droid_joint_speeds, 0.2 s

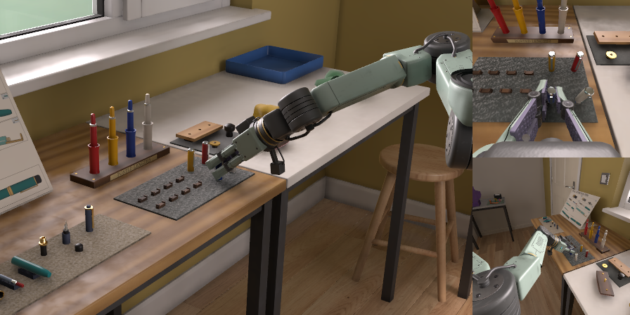R joints 70 99 -99 132 -138 63 -98, 762 -39 36, 74 -4 -67, -6 -100 0, 13. Torso joints 572. Base. Camera -15 1311 680, 45 -81 -37, -87 -49 4

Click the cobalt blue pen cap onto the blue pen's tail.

[0.01, 0.03, 0.03, 0.00, 0.05, 0.00, -0.01, 1.00, 0.000, 0.000, 0.000, 0.00]
